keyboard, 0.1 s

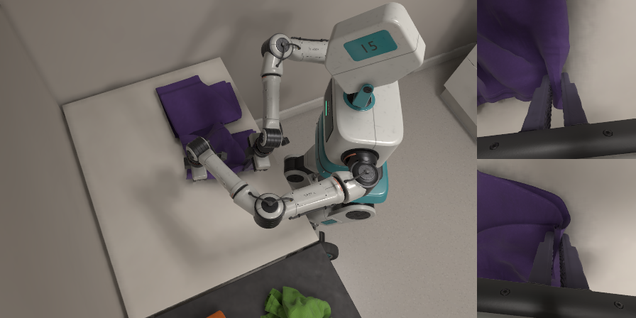R 110 1415 701, -25 97 7, 20 12 -97, 10. L -75 1417 661, -6 99 11, 20 12 -97, 14. Base. Camera 2243, 5 89 46, 100 -6 0

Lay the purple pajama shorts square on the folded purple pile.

R> r1 x3 L> r1 w1 x4
